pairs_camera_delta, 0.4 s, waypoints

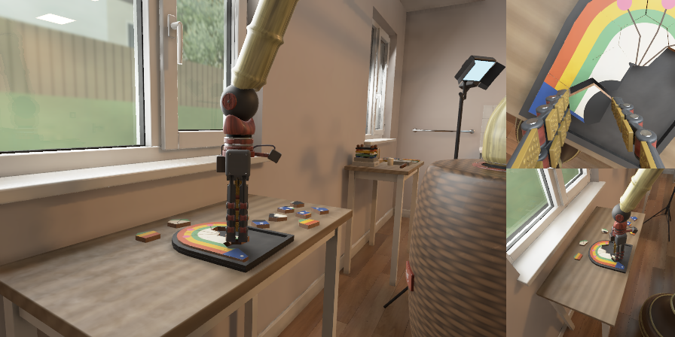R -35 134 759, -2 99 13, -2 -13 99, 53. Camera 289, 2 -99 -13

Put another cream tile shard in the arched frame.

position x=-1 y=+4 z=-1 grip=-6
